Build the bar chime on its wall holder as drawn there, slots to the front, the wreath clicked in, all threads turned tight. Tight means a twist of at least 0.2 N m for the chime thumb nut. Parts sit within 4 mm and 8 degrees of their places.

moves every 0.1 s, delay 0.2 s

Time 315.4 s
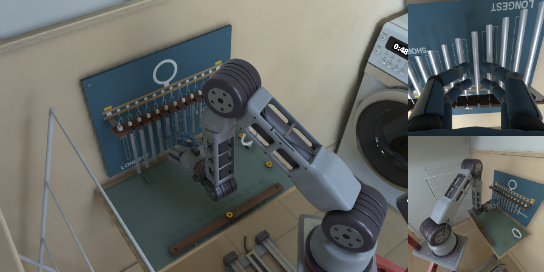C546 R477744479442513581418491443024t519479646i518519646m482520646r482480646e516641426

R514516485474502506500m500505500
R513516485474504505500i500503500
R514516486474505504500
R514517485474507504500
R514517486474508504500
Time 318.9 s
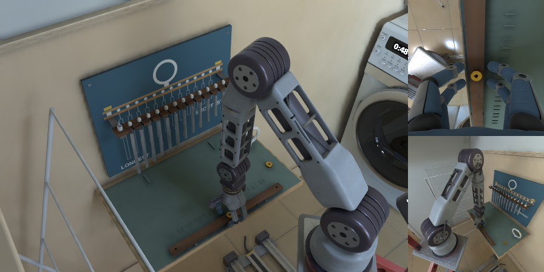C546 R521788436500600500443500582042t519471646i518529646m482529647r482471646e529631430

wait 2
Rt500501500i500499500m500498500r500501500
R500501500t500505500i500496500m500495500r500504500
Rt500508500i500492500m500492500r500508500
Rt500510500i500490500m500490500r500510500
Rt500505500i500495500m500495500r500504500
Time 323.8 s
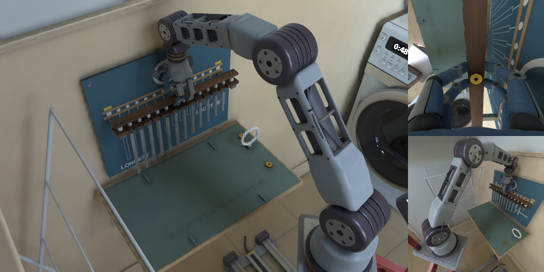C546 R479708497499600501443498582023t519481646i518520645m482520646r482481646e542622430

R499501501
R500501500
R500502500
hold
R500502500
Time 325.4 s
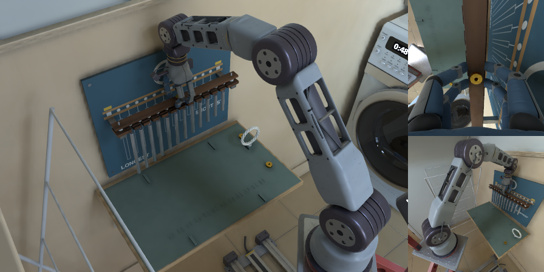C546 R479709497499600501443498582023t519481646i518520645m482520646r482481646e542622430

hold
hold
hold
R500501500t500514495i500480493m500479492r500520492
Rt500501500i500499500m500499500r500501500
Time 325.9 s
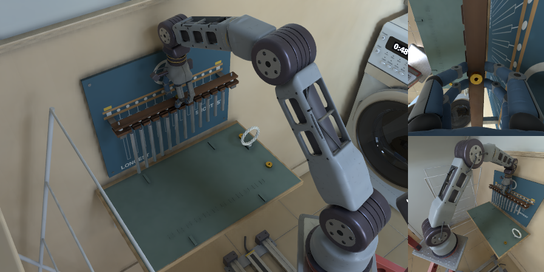C546 R478710497499600501443498582023t519481646i518520645m482520646r482481646e542622430

Rt500499500i500501500m500501500r500499500
hold
Rt500500499
R500500500t500499500i500500499m500500499r500499500
R500493500t500497500i500503500m500503500r500497500
R501485500t500496500r500497500
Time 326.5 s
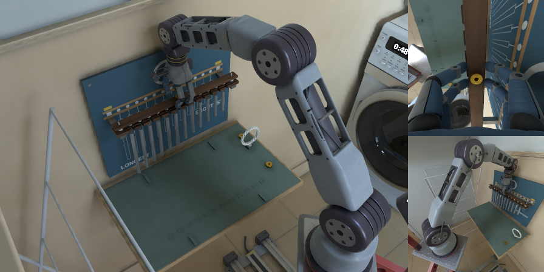C546 R478710497499600502443498582029t519478646i518523646m482522646r482478646e542622430

R506479499
R514480499m500502500r500498500
R530487498
R544497496
R552507496t500499501i500501501
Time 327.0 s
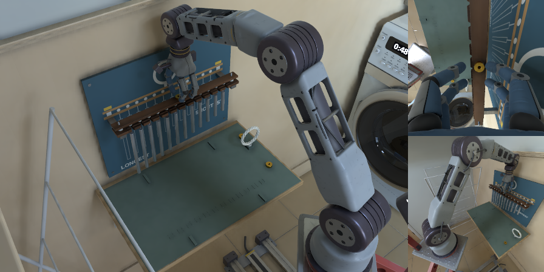C546 R485701497499600502443498582035t519474646i518525646m482526646r482475646e547617427

R552516496
R549525497r500499500
R546532498
R542538499
R540540500499501499500
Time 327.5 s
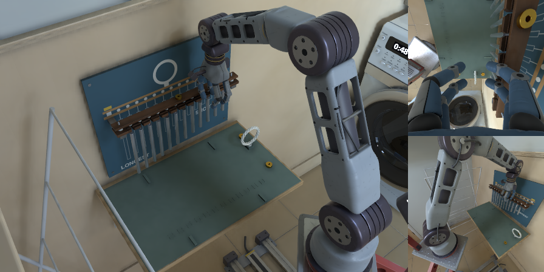C546 R514713495498600501443498582037t519473647i518526647m482526646r482474646e561610422

R538542501
R537543502
R535544502
R535545503
R534545503
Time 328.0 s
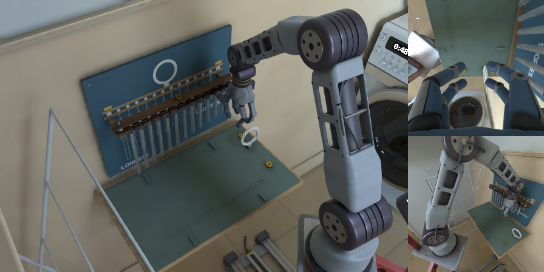C546 R532733495499600500443499582037t519473647i518526647m482526646r482473646e565612428

R534545503500500499500
R533546503
R532547503
R531547503
R530547504
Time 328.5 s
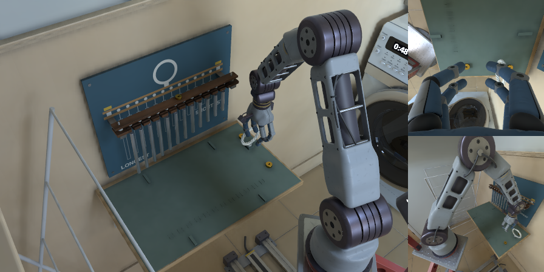C546 R549758496500600500443500582037t519473647i518526647m482526646r482473646e568620442

R528546504
R525544503
R517534502
R509522501
R503510501
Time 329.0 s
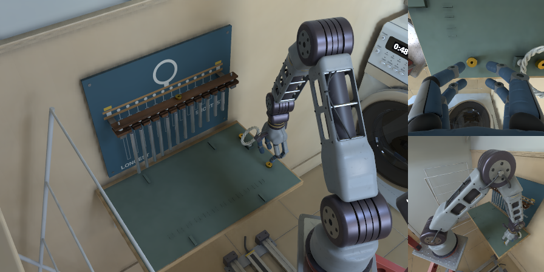C546 R563782498500600500443500582037t519473647i518526647m482526646r482473646e572633458

hold
R500500500
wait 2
R501507499t500504500i500497500m500497501r500503501
R501513498t500504499i500495499m500496499r500504499
R501515497t500513496i500482494m500483495r500517495
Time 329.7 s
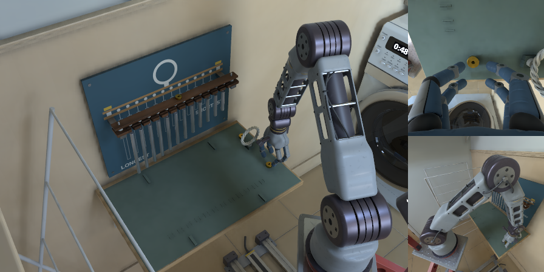C546 R564784498500600500443499582037t519474647i518526647m482526646r482473646e572635460

R501512498t500501500i500499500m500499500r500502500
R501508499
Rt500495502i500506503
Ri500503501
Ri500501500
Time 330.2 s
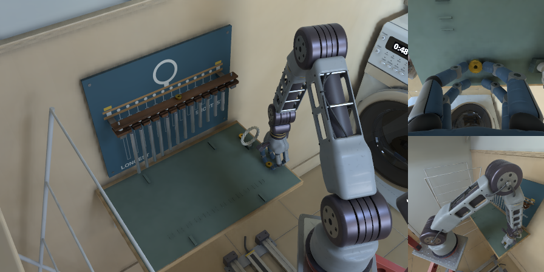C546 R564790497500600500443500582027t519479646i518522646m482521646r482479646e572639463

Rt500501500i500498500m500498500r500501500
R500501500t500505500i500495500m500495500r500504500
R500502500
Rt500505500i500495500m500495500r500504500
Rt500505500i500495500m500495500r500504500
Rt500501500i500499500m500499500r500502500
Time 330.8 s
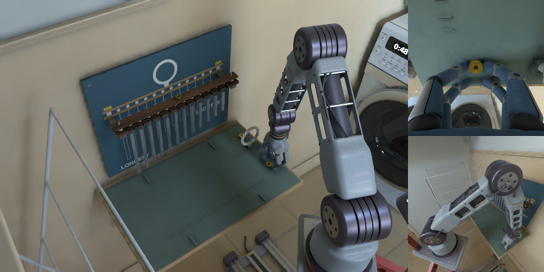C546 R564789497500600500443500582023t519481647i518520647m482519647r482481646e572639463

R499501500t500506497i500490496m500492497r500508497
R496496499t500512494i500482492m500485493r500515493
R491488497500499500500t500517493i500476490m500480491r500520491
R481476494500494500500i500478490r500514493
R472468490500487500500i500477490r500511495
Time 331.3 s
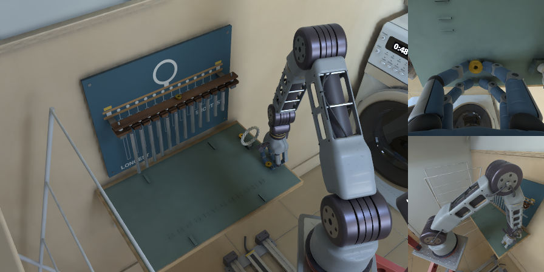C546 R563788497500600500443500582019t519483646i518517646m482507642r482493642e571637461

R464463488500477500500r500510496
R461463487500470500500
R460463487500465499500
R460464486500464499500
R458465486499463500500
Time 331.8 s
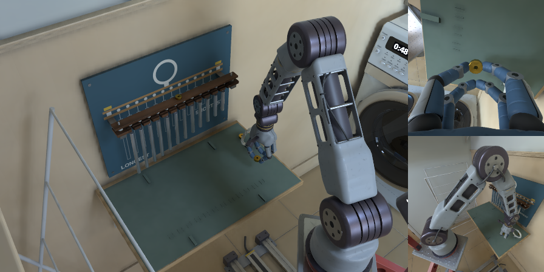C546 R546771491500600500417500556018t519483646i518517646m482505642r482494642e562624446

R458465487499463500500
R458465487500463500500
R458465486500464500500
R458466487499464500500
R458467487499463500500
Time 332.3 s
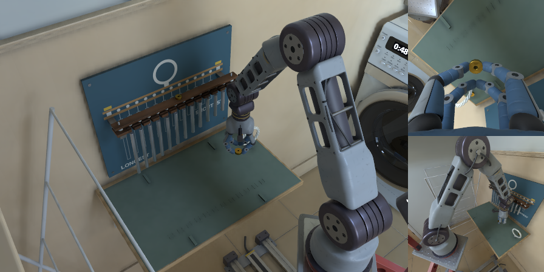C546 R524752484501600501400501491018t519483646i518517646m482505642r482494642e556616431

R457467487500463500500
R457466487500463501500
R457466487500463500500
R458467487499464500500
R457467487499464500500
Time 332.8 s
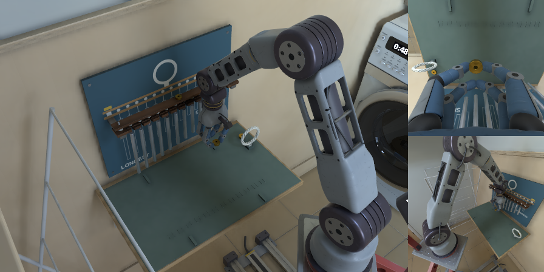C546 R502734477500600500428500430018t519483646i518517646m482505642r482494642e551613421

R458466488500463500500
R457467488500463500500
R457467488500463500500
R456469489500464500500
R454471490500464501500
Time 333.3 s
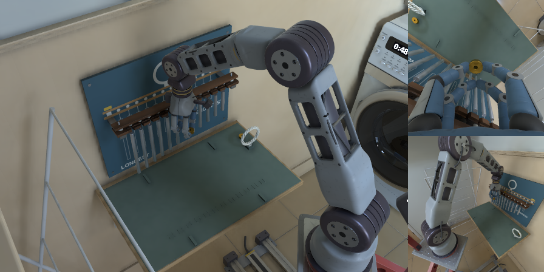C546 R479716471501600500488500401018t519483646i518517646m482505642r482494642e544614416

R452476491500463500500
R449480491500463500500
R447484493500465500500
R448488494500468500500
R453493495500477500500
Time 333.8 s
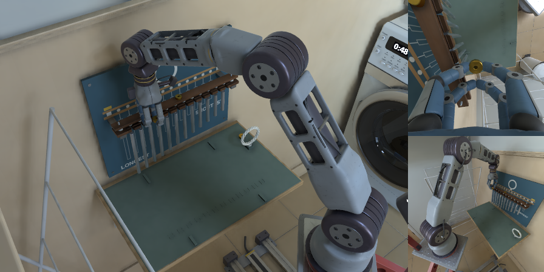C546 R453703466500600500553500415018t519483646i518517646m482505642r482494642e530623417

R460497496500486501500
R471501498500494501500
R481505499
R491504499
hold
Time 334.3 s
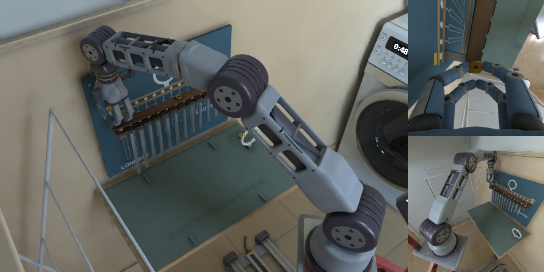C546 R432701464500600500576500435018t519483646i518517646m482505642r482494642e515637419

hold
hold
R500504500
R500507500
R500509500
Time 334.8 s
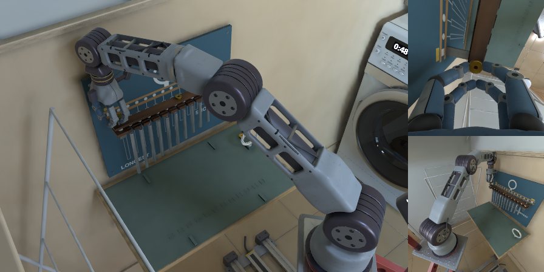C546 R431702464500600500575500434018t519483646i518517646m482505642r482494642e515638419

R500508500500501500500
R499505501500511500500
R498501503500524500500
R497500506499539500500
R497500507499550500500
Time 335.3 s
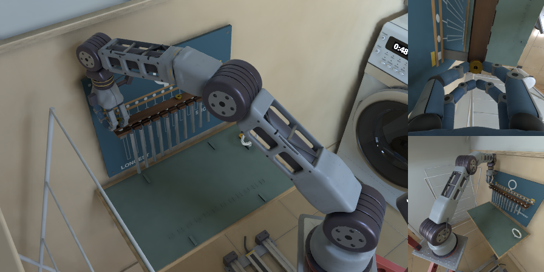C546 R431705464500600500563500423018t519483646i518517646m482505642r482494642e514639420

R498500508500556500500
R500500509500557500500
R502500509500557500500
R503500509500557500500
R505500508500557500500
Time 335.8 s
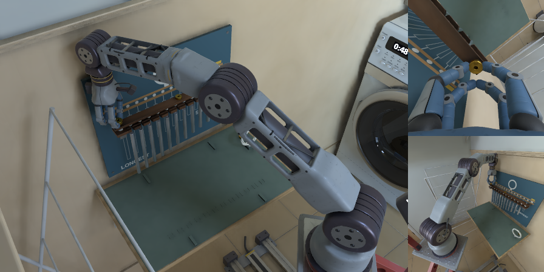C546 R430705468500600500471500404018t519483646i518517646m482505642r482494642e513642423

R507500506500557501500
R508500505500557501500
R508500503500557500500
R508500501499557500500
R509500500499557500500
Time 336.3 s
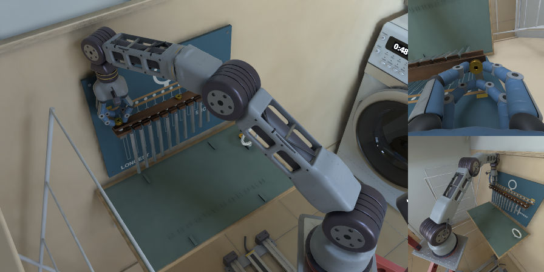C546 R433705471500600500403500477018t519483646i518517646m482505642r482494642e515640424

R509500498500557500500
R508500496500557500500
R507500494500556501500
R505500493500556500500
R504500492500557500500
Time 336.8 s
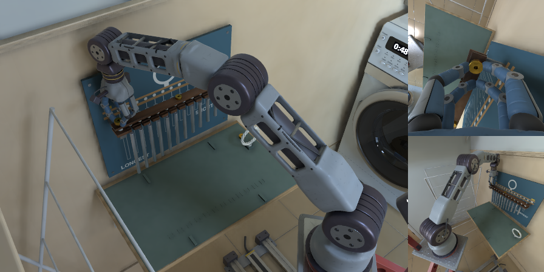C546 R437705470500600500431500572018t519483646i518517646m482505642r482494642e519635422

R502500492500557500500
R500500491500557501500
R499500491500557501500
R497500492499557500500
R495500493499557500500
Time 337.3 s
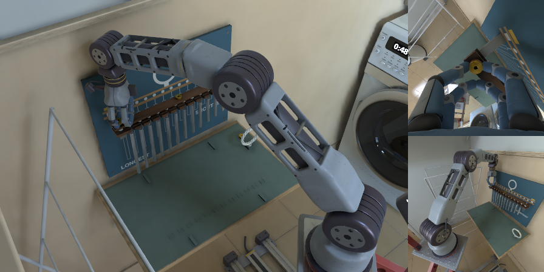C546 R438705466500600500527500596018t519483646i518517646m482505642r482494642e520632419

R494500494500557500500
R493500495500557500500
R492500497500557500500
R492500498500555501500
R493500500500546501500
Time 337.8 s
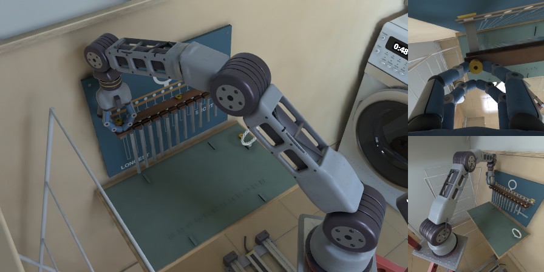C546 R435705463500600500597500525018t519483646i518517646m482505642r482494642e518634418

R495499501500533500500
R497500500500518500500
R499500500
R500499500500501500500
hold
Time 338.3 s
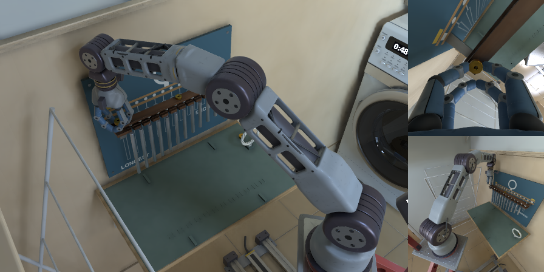C546 R433705463500600500597500475018t519483646i518517646m482505642r482494642e517635419

hold
R500500500500498500500t500512495i500483493m500492496r500508496
R501499500500495500500t500504499i500494498m500497499r500503499
R502499500500490500500t500499500i500500501m500501500r500499500
R503499500500482500500i500501500
